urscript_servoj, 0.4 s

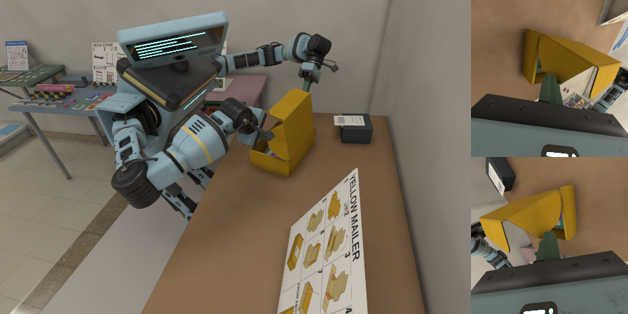R joints 124 49 -75 112 108 -65 71, 499 -97 188, 10 64 -76, -11 -75 -65, 0. L joints 117 49 -65 86 119 -90 32, 551 212 185, -10 -63 -77, -12 -76 64, 0. Torso joints 306. Base. Camera 804 -809 720, -40 68 -62, 90 43 -12
servoj([2.1651, 0.8555, -1.3128, 1.9573, 1.8882, -1.1411, 1.2437]) # right
rq_move(255) # right
servoj([2.0410, 0.8567, -1.1339, 1.5061, 2.0791, -1.5687, 0.5623]) # left
rq_move(255) # left
set_torso([0.306])
set_base([0.000, 0.000, 0.0000])

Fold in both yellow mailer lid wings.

servoj([2.1590, 0.7711, -1.3356, 1.9859, 1.8085, -1.0969, 1.3553]) # right
servoj([2.0101, 0.8527, -1.1346, 1.6343, 2.0585, -1.4893, 0.6600]) # left
set_base([0.000, 0.000, -0.0003])
